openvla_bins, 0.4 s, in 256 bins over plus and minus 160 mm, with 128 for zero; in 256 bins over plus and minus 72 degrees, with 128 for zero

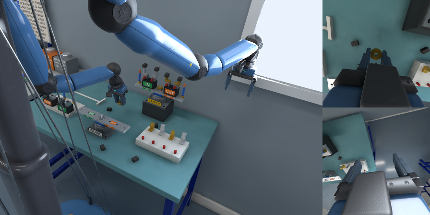R 362 -83 1034, -10 83 54, 88 33 -34, 94. L -234 -34 1252, 2 69 73, 88 33 -34, 33. Base. Camera 779, 10 -83 -55

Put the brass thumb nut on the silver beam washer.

128 128 128 128 128 128 255 102 133 67 128 128 128 1 128 128 128
